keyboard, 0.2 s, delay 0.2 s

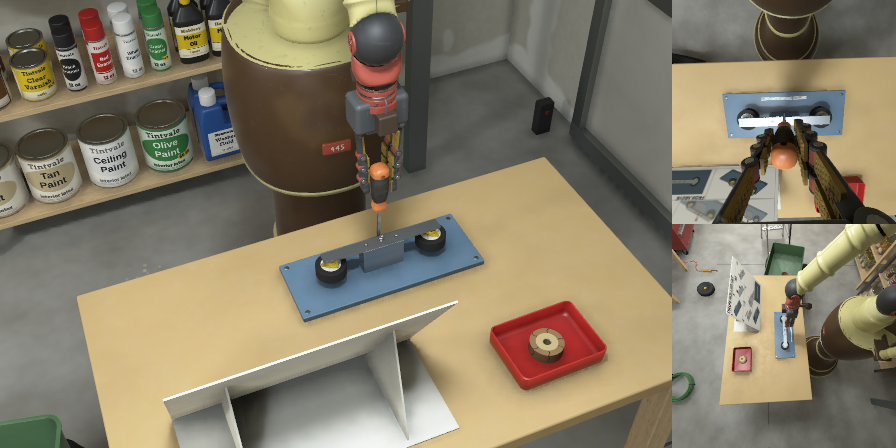R 34 956 1090, 0 100 0, 93 0 37, 31. Base. Camera 1166, -3 70 72, 100 4 0

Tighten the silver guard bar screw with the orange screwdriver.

> r11 w3 q15 x5
